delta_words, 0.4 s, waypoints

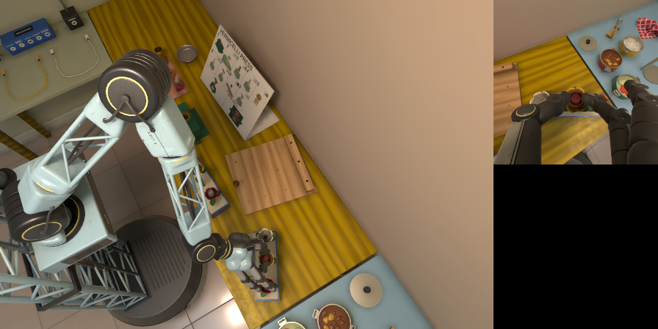R 10 1137 148, 64 77 -4, -5 -1 -100, 17, tips 0 -21 175, 30 95 176, 0 20 177, -30 95 176. Base. Camera 1401, -4 92 39, 100 4 0

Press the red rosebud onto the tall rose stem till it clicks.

R right 1 up 3 away 1 tipaway 0 open 2t500499499i500501500m500501500r500500500 B500500500
